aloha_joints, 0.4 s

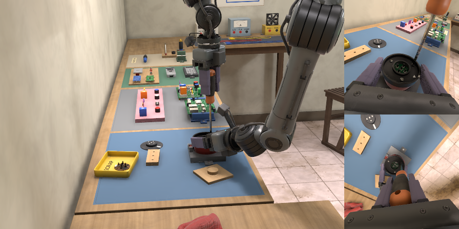R joints 67 9 -106 95 -72 -23 42, 330 7 201, -2 1 -100, -73 -69 1, 33. L joints 28 25 -116 58 43 21 -124, 343 37 57, 43 -85 -31, -89 -45 0, 81. Torso joints 669. Base. Camera 505 1181 544, -5 -94 -33, -100 7 -4
[0.484, 0.444, -2.024, 1.011, 0.747, 0.361, -2.161, 0.86, 1.173, 0.153, -1.847, 1.655, -1.255, -0.401, 0.731, 0.35, 0.669, 0.000, 0.000, 0.000]

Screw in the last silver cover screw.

[0.483, 0.444, -2.025, 1.011, 0.747, 0.360, -2.161, 0.76, 1.135, 0.176, -1.814, 1.662, -1.262, -0.449, 1.669, 0.21, 0.669, 0.000, 0.000, 0.000]
